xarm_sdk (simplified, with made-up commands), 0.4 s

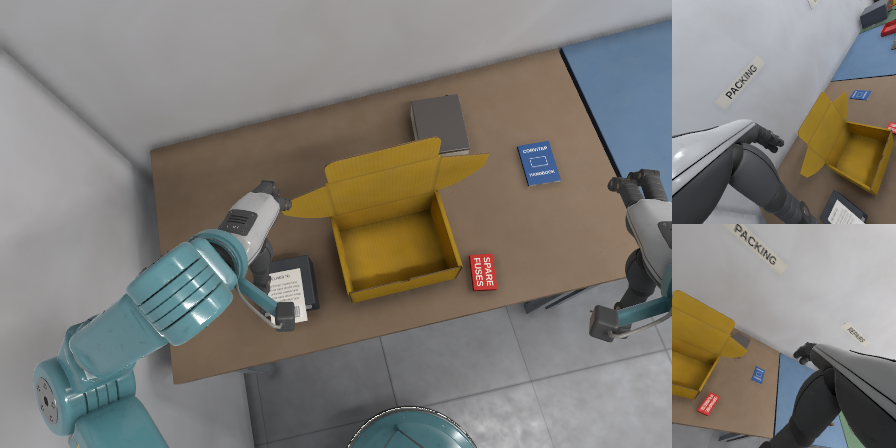R 455 -118 529, 0 0 -100, 100 0 0, 96, tips 16 -37 106, 21 130 107, 4 130 108. L 423 287 497, 0 0 -100, -100 0 0, 96, tips 15 12 123, 21 -106 124, 4 -106 125. Base. Camera 269 114 1096, 30 15 -94, 17 -98 -10
right.set_servo_cartesian([455.3, -118.5, 529.2, 180.0, 0.0, 90.0])
right.set_gripper_position(850)
right.move_thumb(15.5, -36.6, 106.2)
right.move_index(21.2, 129.6, 107.0)
right.move_middle(3.9, 130.1, 108.2)
left.set_servo_cartesian([423.4, 286.7, 496.8, -179.9, -0.1, -89.9])
left.set_gripper_position(850)
left.move_thumb(15.2, 12.0, 123.1)
left.move_index(21.2, -105.7, 124.2)
left.move_middle(4.1, -106.2, 125.3)
base.move(0.0, 0.0, 0.0)

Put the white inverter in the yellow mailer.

right.set_servo_cartesian([457.1, -119.2, 528.7, 180.1, 0.0, 90.0])
right.move_thumb(14.9, -36.5, 106.1)
right.move_index(21.1, 130.0, 107.2)
right.move_middle(3.9, 129.4, 108.7)
left.set_servo_cartesian([425.1, 286.1, 496.5, -180.0, 0.0, -89.9])
base.move(43.7, -24.2, 8.8)
